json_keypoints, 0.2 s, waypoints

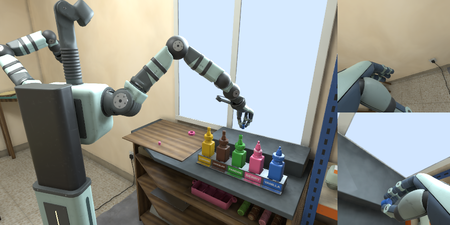R 321 -679 201, 0 1 -100, 66 -75 0, 8, tips 12 28 105, 20 48 106, 5 49 105, -8 35 50. L 440 330 395, 0 0 -100, -99 -17 0, 81, tips 13 10 103, 18 -89 104, 3 -89 105, -11 -90 102. Base. Camera -693 -611 593, 91 26 -32, 27 -96 -2
{"right": {"points": [320.9, -680.0, 320.7, 312.1, -668.9, 200.8, 330.3, -689.6, 200.7], "thumb": [12.3, 28.2, 104.6], "index": [20.5, 47.5, 105.9], "middle": [5.1, 49.2, 104.7], "ring": [-8.2, 35.0, 50.2]}, "left": {"points": [440.3, 329.4, 514.7, 390.8, 321.3, 394.7, 489.9, 338.3, 394.7], "thumb": [12.6, 10.3, 103.3], "index": [17.7, -89.0, 104.3], "middle": [3.4, -89.5, 105.3], "ring": [-10.6, -90.1, 102.1]}, "base": [0.0, 0.0, 0.000]}

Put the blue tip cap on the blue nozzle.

{"right": {"points": [283.3, -719.2, 325.7, 276.8, -711.1, 205.8, 289.4, -726.6, 205.7], "thumb": [14.0, 34.0, 102.9], "index": [19.6, 43.7, 104.9], "middle": [5.1, 47.4, 103.9], "ring": [-8.2, 35.0, 50.1]}, "left": {"points": [440.7, 329.7, 514.3, 391.1, 321.3, 394.3, 490.2, 338.4, 394.3]}}
